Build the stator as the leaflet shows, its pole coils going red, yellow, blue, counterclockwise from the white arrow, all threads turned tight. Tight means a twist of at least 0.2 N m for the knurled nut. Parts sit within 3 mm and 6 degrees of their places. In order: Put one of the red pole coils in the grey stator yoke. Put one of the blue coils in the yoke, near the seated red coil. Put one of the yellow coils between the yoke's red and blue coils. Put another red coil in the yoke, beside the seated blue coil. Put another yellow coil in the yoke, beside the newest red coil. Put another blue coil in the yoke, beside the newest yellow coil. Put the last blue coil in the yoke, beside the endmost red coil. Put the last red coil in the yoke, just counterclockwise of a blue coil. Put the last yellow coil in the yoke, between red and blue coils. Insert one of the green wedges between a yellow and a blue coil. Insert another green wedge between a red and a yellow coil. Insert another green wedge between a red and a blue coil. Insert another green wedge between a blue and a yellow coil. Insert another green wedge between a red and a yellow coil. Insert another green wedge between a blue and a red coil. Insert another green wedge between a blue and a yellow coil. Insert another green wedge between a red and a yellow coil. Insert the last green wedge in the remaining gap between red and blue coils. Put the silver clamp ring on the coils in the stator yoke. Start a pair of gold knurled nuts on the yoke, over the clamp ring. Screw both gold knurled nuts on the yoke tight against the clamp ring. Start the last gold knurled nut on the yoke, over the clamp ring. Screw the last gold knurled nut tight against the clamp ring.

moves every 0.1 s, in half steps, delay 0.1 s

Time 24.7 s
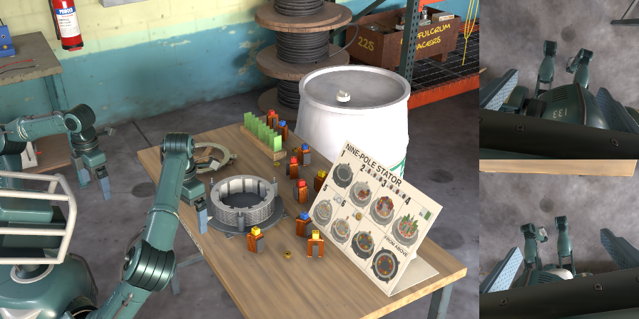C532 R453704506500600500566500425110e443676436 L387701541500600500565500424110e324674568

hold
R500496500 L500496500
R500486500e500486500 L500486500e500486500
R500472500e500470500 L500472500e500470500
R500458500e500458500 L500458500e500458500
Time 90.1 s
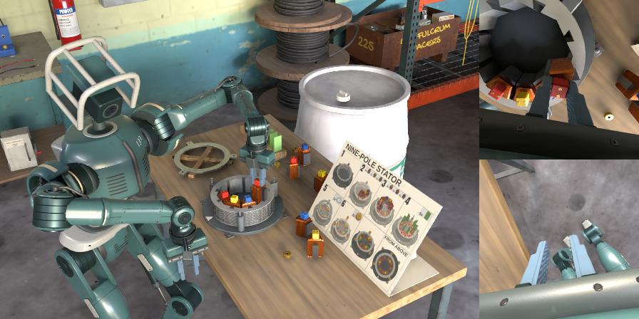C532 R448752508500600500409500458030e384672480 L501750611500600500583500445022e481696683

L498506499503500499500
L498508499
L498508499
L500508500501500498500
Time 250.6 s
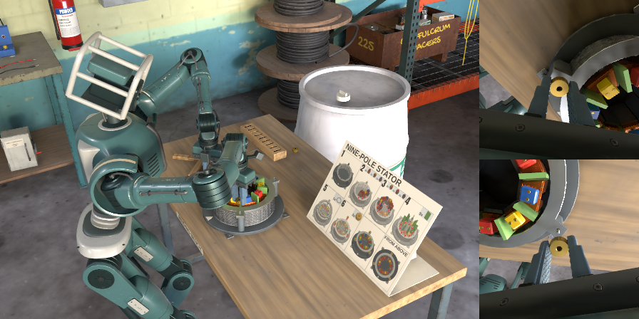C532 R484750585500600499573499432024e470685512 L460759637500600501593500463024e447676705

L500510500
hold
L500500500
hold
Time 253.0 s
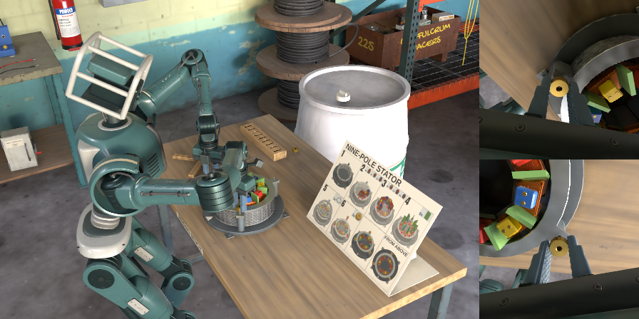C532 R483758586500600499574499432024e471689513 L460760637500600501593500463024e447677704

R500512500
R500512500
R500510500
R498506499
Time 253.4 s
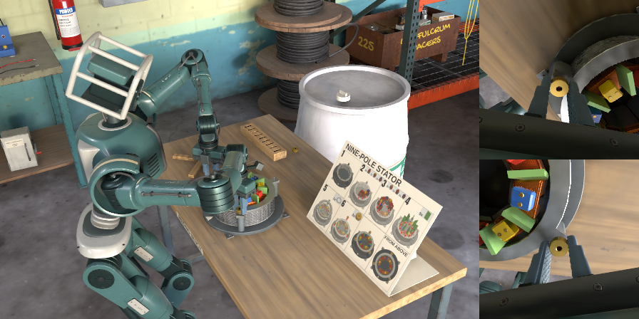C532 R484760586500600499573499432024e472690514 L460760637500600501593500463024e447677704

hold
R500500500 L500500500
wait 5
R498502499499548502500 L500502500500548500500
R498502499499596502500 L500502500500596500500
R497502498499620502500e499490502 L500502500500620500500e503512504
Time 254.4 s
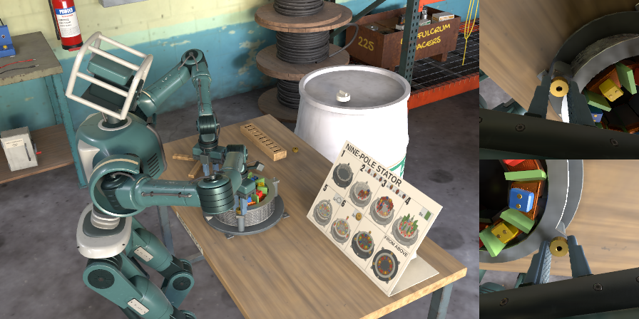C532 R484760586500600499565499424024e472690514 L460760637500600501588500453024e447677705

R497502498500622500500 L500502500500622500500
R497502498500622500500e498486503 L500502500500624500500
R497502498499622502500 L500502500500622500500
R497502498499622502500 L500502500500622500500e503512504
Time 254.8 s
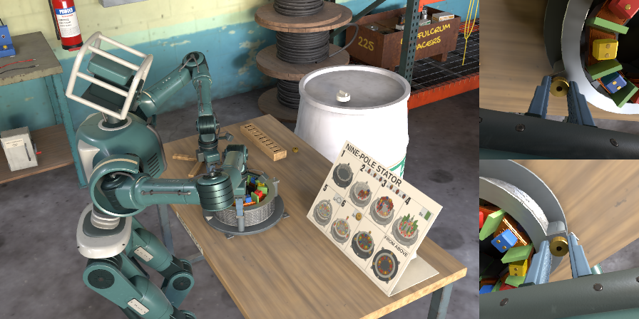C532 R484760586500600498484498401024e472688514 L460760637501600501521501402024e448680706

R497502498500622500500e496486503 L500502500500622500500
R497502498500622500500 L500502500500622500500
R497502498500622500500 L500502500500622500500e502512501
R497502498500622500500e497484505 L501502498502622501500
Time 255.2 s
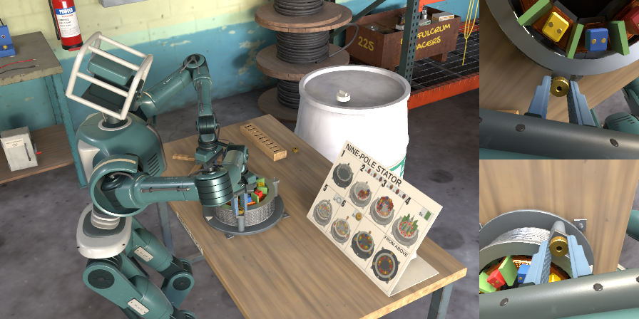C532 R484760585500600499420499440024e471685515 L460761637501600501448501415024e448683707

R497502498500622500500 L501502498502622501500
R497502498500620500500 L501502498499622502500
R497502498500620500500e498482508 L501502498499622502500e501512503
R496502500499622502500 L501502498499622502500
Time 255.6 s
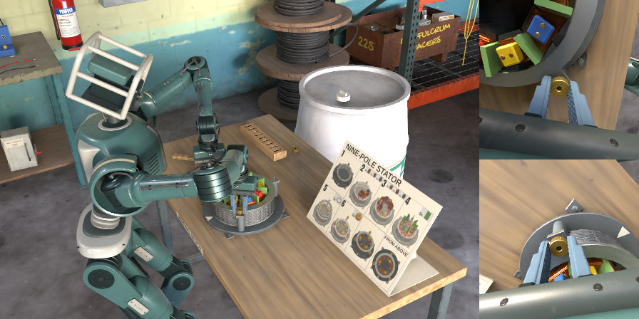C532 R483760585499600499406500533024e471683516 L460761637501600501400501496024e449685708

R496502500497622501500 L501502498499622502500e502508501
R496502500497622501500 L501502498499622502500
R496502500499622502500e496478511 L499502497499622502500
R496502500499622502500 L499502497499622502500
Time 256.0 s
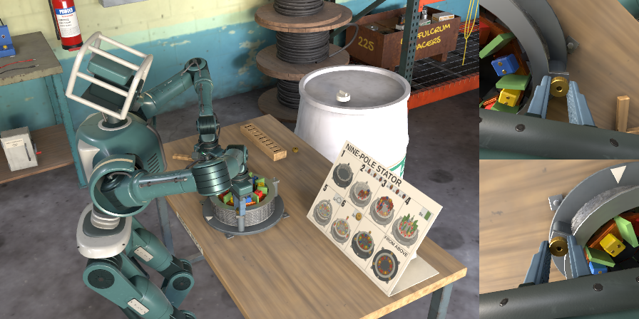C532 R483761585499600499464501593024e470679517 L460761637501600501433500574024e449687708

R496502500497622501500 L499502497500622500500e503506499
R496502500499622502500 L499502497500622500500
R496502500499622502500e494474519 L499502497499622502500
R495504502499620502500 L499502497499622502500e502508501
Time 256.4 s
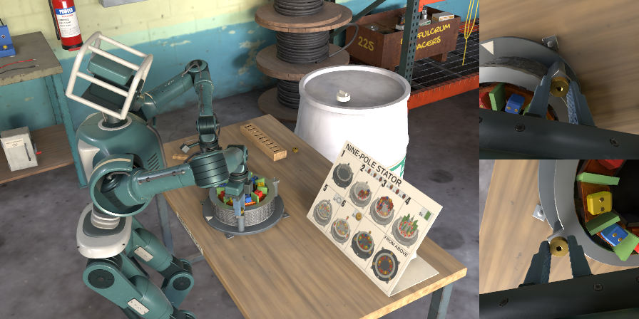C532 R484761585500600499540501592024e469674519 L460761637501600501503499600024e449689708

R495504502499612502500 L499502497499614502500
R495504502499574502500 L499502497500574500500
L499502497500530500500
hold
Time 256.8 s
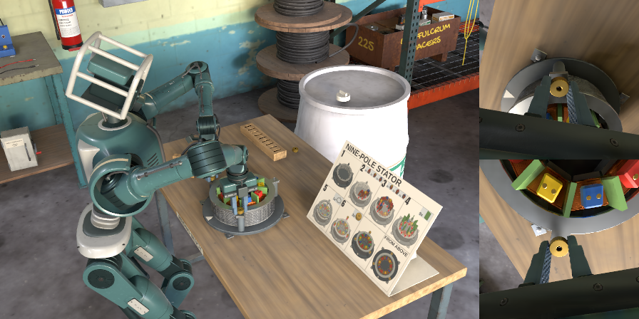C532 R484761585500600499594501534024e467669522 L460761637501600501575499566024e449690709

hold
R495504502499500502510 L499502497500498500510
R495504502499500502509 L499502497499498502509
hold
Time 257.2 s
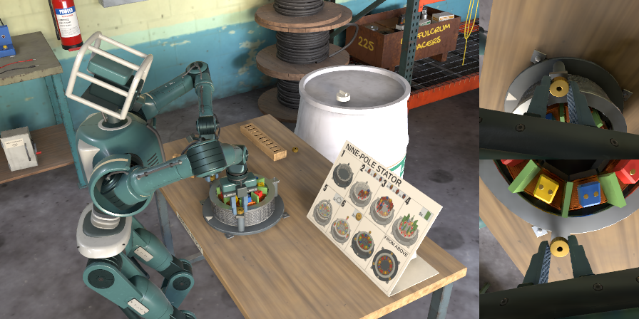C532 R483761586499600498596501528030e467669523 L460761637501600501579499561029e449690709

L500500500500500500500
R500498500500490500500 L500500500500492500500
R500498500502450501500 L500500500500452500500e498492499
R501498498502408501500 L500498500501408498500
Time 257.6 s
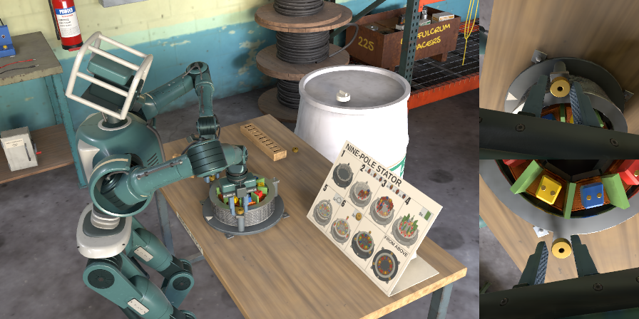C532 R483761586499600498595501531033e468669523 L460761637500600501578499563033e450691708

R501500498502384501500 L500498500501384498500
R501500498500380500500 L500500500500378500500e498490499
R500500500500378500500 L501500503500378500500
R500500500500378500500e505518487 L502500501501378498500
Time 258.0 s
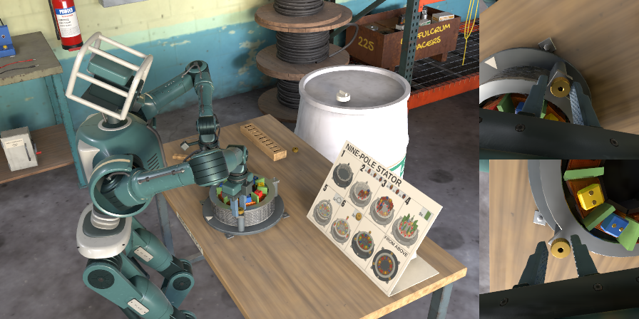C532 R483761585499600498549502587033e469675520 L460761637500600501514499599033e449689708

R501500498502378501500 L500500500501378498500
R501500498502380501500 L500500500500378500500
R500500500502380501500e503516490 L500500500500378500500e498490499
R500500500500378500500 L500500500500378500500
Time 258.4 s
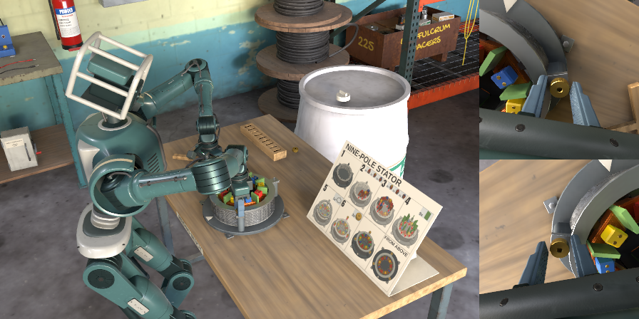C532 R483761585499600499465501594033e470679517 L460761637501600501433500574033e449687708

R500500500501378498500 L499500502500378500500e497486496
R501502498502378501500 L500500500500378500500
R501500498502378501500 L500500500500378500500
R503500499502380501500e501514494 L500500500500378500500e498488495
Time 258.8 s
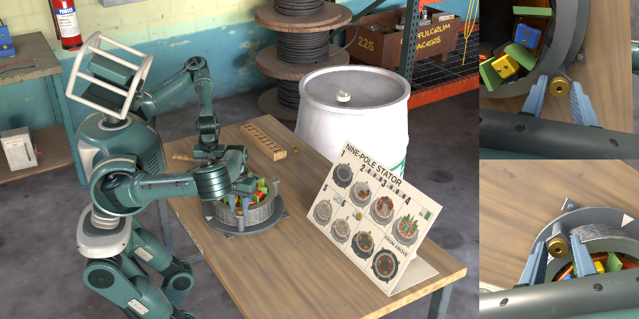C532 R483761585499600498406500533033e471683516 L460761637501600501400501497033e449685707

R500500500500380500500 L499500502500380500500
R500500500500378500500 L500500500501380498500
R500500500500378500500 L500502500500378500500e499488493
R502500501502378501500 L500500500500378500500
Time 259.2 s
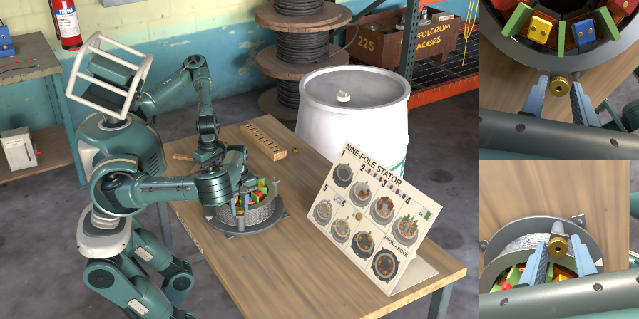C532 R483761585499600498414499449033e471686515 L460761637501600501438501422033e448683707

R501500503502378501500e501508498 L500498500500378500500
R500502500500378500500 L500500500500378500500
R500500500500378500500 L500500500500378500500e498488495
R500500500500380500500 L500500500500378500500
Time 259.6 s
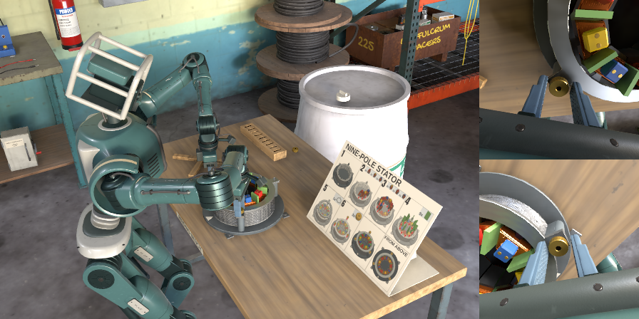C532 R483761585499600499484499401033e471688514 L460761637500600501521501402033e448680706

R500500500500380500500 L500500500501378498500e498482492
R500502500500386500467 L500500500501386498467
R500500500500426500500 L500500500500428500500
L500500500500472500500
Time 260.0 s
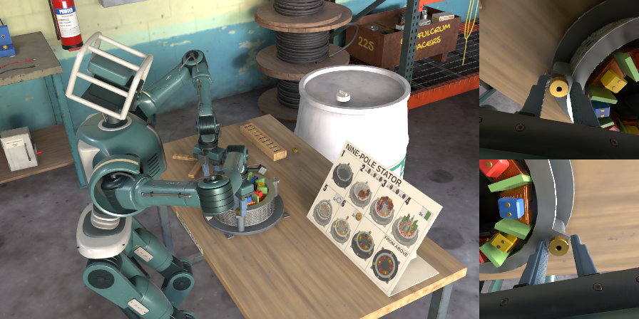C532 R483761585499600499564499423029e472691513 L460761637501600501587500451029e448677704

R500500500500496500500
R500500500500508500500 L500502500500508500500
R500500500500548500500e499490502 L500502500500548500500
R500500500500592500500 L500502500500594500500
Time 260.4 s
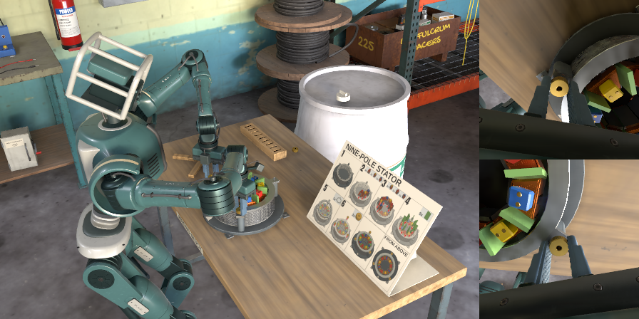C532 R483761585499600499572499430024e472691513 L460761637501600501592500461024e448677704

R500500500500616500500 L500502500499618502500e502512505
R500500500500622500500 L500502500499622502500
R501500498500622500500e498486503 L500502500499622502500
R501500498500622500500 L500502500500622500500
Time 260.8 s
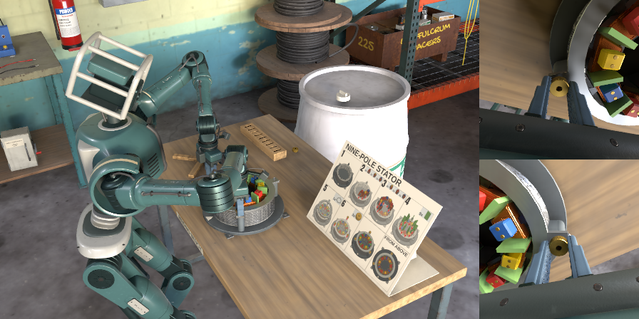C532 R483761586499600499516499401024e472690514 L460761637501600501551501414024e448679705

R499500497498622499500 L500502500500622500500e503512504
R499500497497622501500e498486503 L500502500501622503500
R499500497499622502500 L500502500502622501500
R497500496498622499500e495482504 L501502498500622500500e503512504
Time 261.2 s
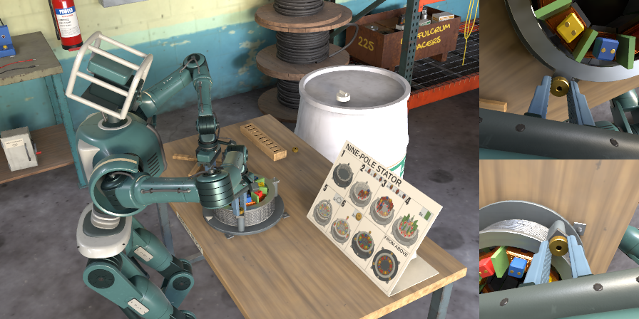C532 R483761586499600499427499432024e471687515 L460761637501600501457501410024e448682706

R497500496497622501500 L501502498499622502500
R497500496497620501500 L501502498500622500500
R496500495499622502500e497482505 L501502498500622500500e501508503
R496500495499622502500 L501502498499622502500
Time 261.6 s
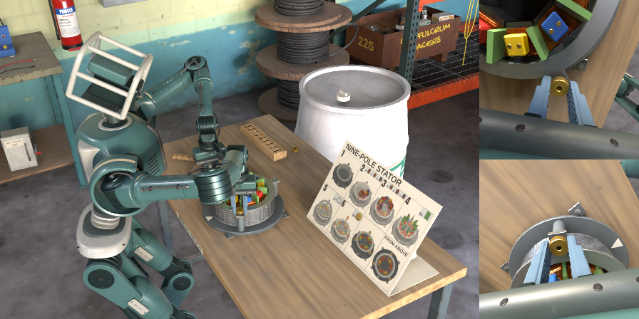C532 R484761586500600499401500512024e471684515 L460761637501600501403501475024e449685707

R495500497497622501500 L501502498499622502500
R495500497497620501500e497480510 L501502498499620502500e502510501
R495500497499620502500 L501502498500620500500
R494500499499622502500e494476510 L499502497500622500500
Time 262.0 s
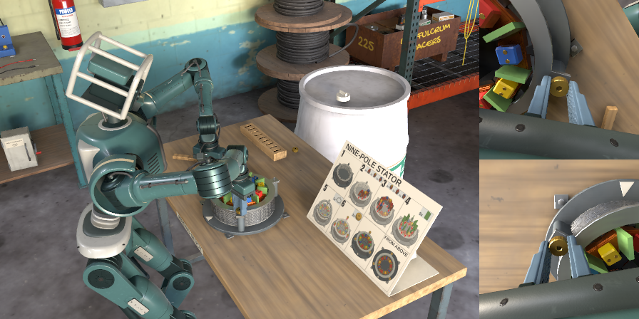C532 R484761586500600499437501577024e470680517 L460761637500600501413500549024e449687708

R494500499499622502500 L499502497500622500500
R494500499499622502500 L499502497500622500500e503506499
R493500501499622502500 L499502497499622502500
R493500501499620502500e495474518 L499502497499622502500
